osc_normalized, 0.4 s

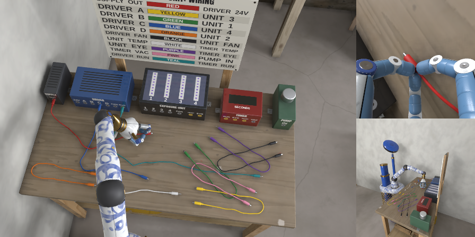R 632 15 24, 17 -54 -82, -24 79 -57, 5, tips 0 -10 130, 10 5 132, -9 5 132. Base. Camera 62 -193 1478, 41 5 -91, 12 -99 0

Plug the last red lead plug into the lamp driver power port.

[0.001, 0.001, 0.113, 0.000, 0.000, 0.000, 1.00, 0.000, 0.009, -0.001, -0.007, -0.005, -0.003, 0.007, -0.005, -0.004, 0.000, 0.000, 0.000]
